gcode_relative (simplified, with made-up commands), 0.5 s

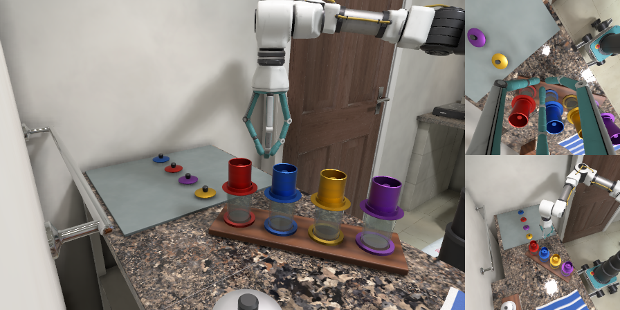R 573 -317 1059, 0 0 -100, -35 93 0, 15, tips 0 -14 199, 12 7 199, -12 6 199. Base. Camera 1043 194 1310, -55 -76 -35, -81 58 1

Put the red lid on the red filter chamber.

G91 G1 X2.9 Y-106.9 Z-41.0 A0.0 B0.0 C0.0 S14.7
